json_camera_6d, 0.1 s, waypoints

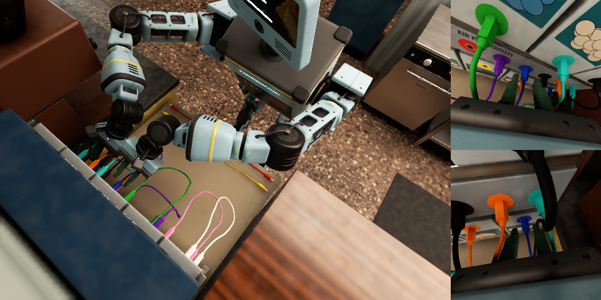R -413 35 812, -59 71 38, -74 -66 8, 28. L -299 82 719, -67 65 36, -71 -69 -9, 28. Base. Camera 899, 7 -44 -89
{"right": {"position": [-0.413, 0.035, 0.812], "rotation": [-0.310, 0.236, -0.921, -0.744, -0.663, 0.081], "gripper": 0.028}, "left": {"position": [-0.299, 0.082, 0.719], "rotation": [-0.195, 0.317, -0.928, -0.715, -0.694, -0.087], "gripper": 0.028}, "base": [0.000, 0.000, 0.000]}

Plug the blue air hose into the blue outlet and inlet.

{"right": {"position": [-0.392, 0.004, 0.796], "rotation": [-0.307, 0.234, -0.923, -0.746, -0.661, 0.080], "gripper": 0.028}, "left": {"position": [-0.269, 0.046, 0.701], "rotation": [-0.200, 0.318, -0.927, -0.712, -0.697, -0.086], "gripper": 0.028}, "base": [0.000, 0.000, 0.000]}
